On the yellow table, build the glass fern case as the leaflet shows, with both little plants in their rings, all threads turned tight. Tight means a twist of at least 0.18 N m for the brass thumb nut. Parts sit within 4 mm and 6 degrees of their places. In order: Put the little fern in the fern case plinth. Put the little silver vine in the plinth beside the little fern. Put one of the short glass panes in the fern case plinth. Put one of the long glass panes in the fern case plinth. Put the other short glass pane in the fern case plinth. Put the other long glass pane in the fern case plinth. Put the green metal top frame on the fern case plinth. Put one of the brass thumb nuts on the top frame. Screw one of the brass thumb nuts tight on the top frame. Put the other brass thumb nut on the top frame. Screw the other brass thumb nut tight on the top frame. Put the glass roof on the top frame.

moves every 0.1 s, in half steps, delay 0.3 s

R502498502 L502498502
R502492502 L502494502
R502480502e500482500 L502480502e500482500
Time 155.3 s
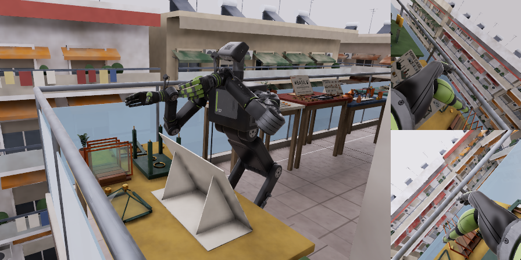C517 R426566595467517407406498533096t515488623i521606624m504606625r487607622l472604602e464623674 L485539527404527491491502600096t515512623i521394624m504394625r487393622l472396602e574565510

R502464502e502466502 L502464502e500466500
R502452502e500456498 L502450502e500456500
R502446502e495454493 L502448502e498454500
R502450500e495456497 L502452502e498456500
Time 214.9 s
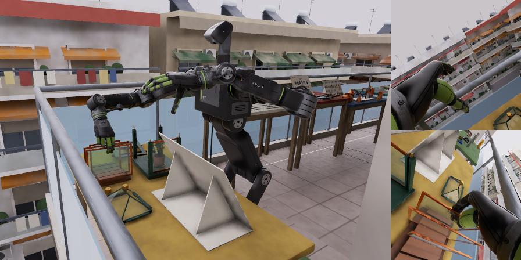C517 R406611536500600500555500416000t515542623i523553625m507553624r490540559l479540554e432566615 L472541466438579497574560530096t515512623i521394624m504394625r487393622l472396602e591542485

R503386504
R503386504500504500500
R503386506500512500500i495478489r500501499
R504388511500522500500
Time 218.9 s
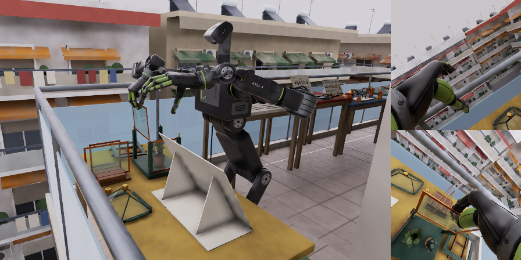C517 R433568568503600500416502446000t516542623i524553626m506553624r490543556l478542551e420535650 L472541467438579497574560530096t515512623i521394624m504394625r487393622l472396602e591542485

hold
hold
hold
R500496502
hold
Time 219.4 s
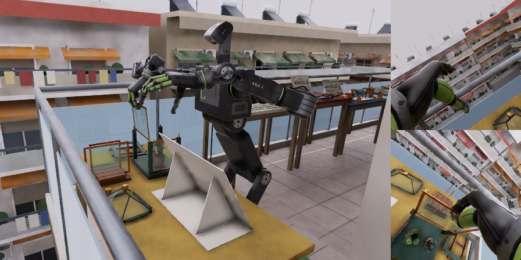C517 R433568568502600500416502446000t516542623i524553626m506553624r490543556l478542551e420535650 L472541467438579497574560530096t515512623i521394624m504394625r487393622l472396602e591542485

R500496502500498500500
hold
hold
Rt505538477i494477488m499481488
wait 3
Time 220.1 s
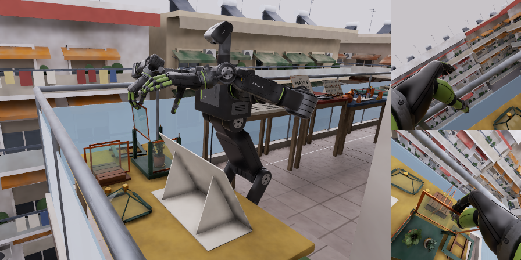C517 R433568568502600501416502445000t516542623i524553626m506553624r490543556l478542551e420535650 L472541466438579497574560530096t515512623i521394624m504394625r487393622l472396602e591542485

R499498504500502500500
hold
R500500502
R500502502
R500504502
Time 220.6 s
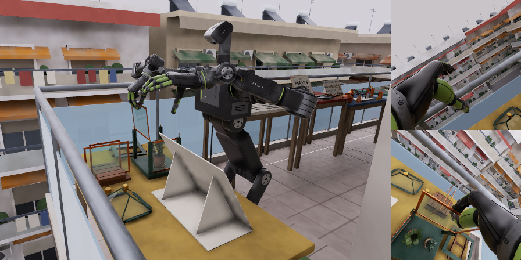C517 R433568568503600501416502446000t515542623i524553625m506553624r490543556l478542551e420535650 L472541466438579497574560530096t515512623i521394624m504394625r487393622l472396602e591542485

R502502502
R502500502
R501500504
R499502506498500498500
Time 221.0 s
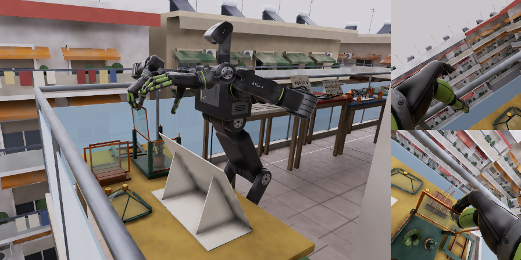C517 R433569568503600501416503446000t515542623i524553625m506553624r490543556l478542551e420535650 L472541466438579497574560530096t515512623i521394624m504394625r487393622l472396602e591542485

R499502506496500499500
R499500506496500499500
R499498506
hold
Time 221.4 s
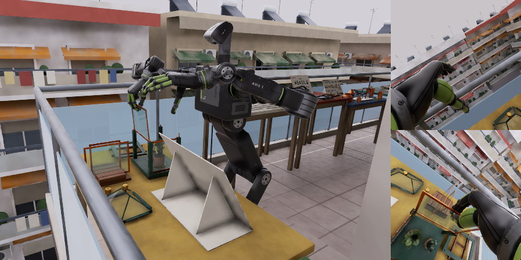C517 R433570568503600500416503446000t515542623i524553625m506553624r490543556l478542551e420536650 L472541466438579497574560530096t515512623i521394624m504394625r487393622l472396602e591542485

hold
R503520504
R505544505498500502500
R505560507497500505500
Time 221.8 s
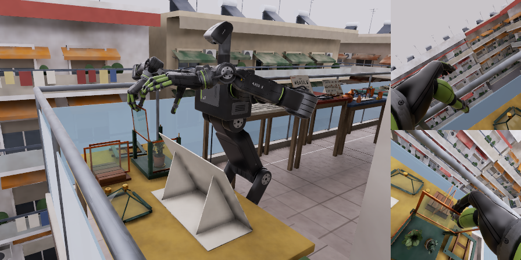C517 R432571569503600498416502446000t515542623i524553625m506553624r490543556l478542551e420537652 L472541467438579497574560530096t515512623i521394624m504394625r487393622l472396602e591542485

R505576507499500504500t507540475e500538508
R503580504497500505500e503538504
R501576504497502505500e503538504
R499574504497502505500
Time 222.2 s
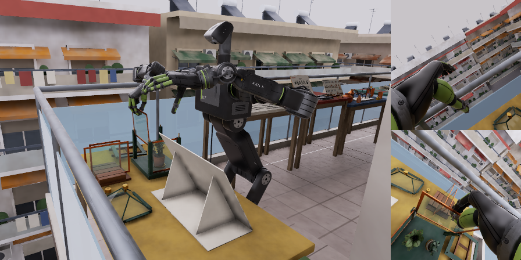C517 R433578569502600497416500446000t515541624i524553625m506553624r490543556l478542551e420541652 L472541467438578497574560530096t515512623i521394624m504394625r487393622l472396602e591542485

R501572504497502505500
R501564504497500505500
R501554504497500505500
R500538502
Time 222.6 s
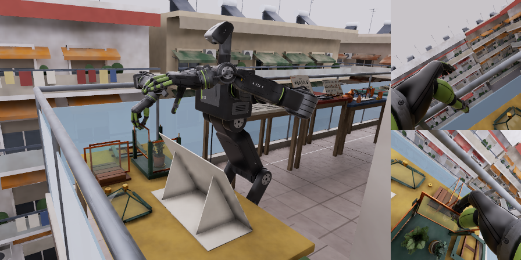C517 R435595570498600496416496446000t515541624i524552625m506552624r490543556l478542551e421550654 L472541467438579497574560530096t515512623i521394624m504394625r487393622l472396602e591543485

R500524502
R498510502
hold
R498502502
